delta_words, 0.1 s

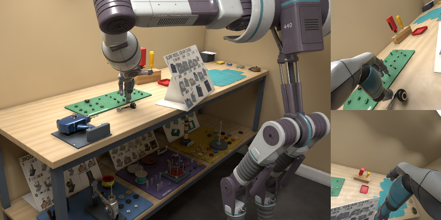R 165 18 1769, 0 100 0, -44 0 90, 119, tips 21 -14 152, 30 130 154, 6 130 155. L -186 526 1510, -8 98 19, 37 21 -91, 54, tips 21 -21 153, 34 -95 154, 9 -95 155. Base. Camera 584, 1 37 93, 100 -3 0

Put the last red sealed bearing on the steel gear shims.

R right 0t500500500 L up 28 away 12 close 6t500497499i499502500m500502500 B500500500
